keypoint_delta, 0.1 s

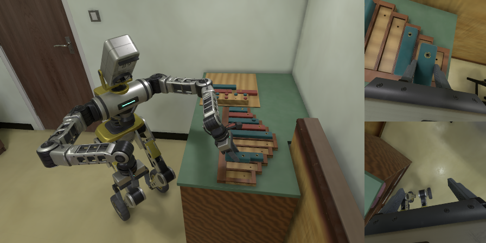R -236 753 580, 0 100 0, -76 0 -65, 110. L 189 776 768, 52 85 -9, -17 0 -99, 43. Base. Camera 1652, -4 60 80, 100 7 0

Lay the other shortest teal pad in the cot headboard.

R500500500 L501514465503500507500500488 B500500500
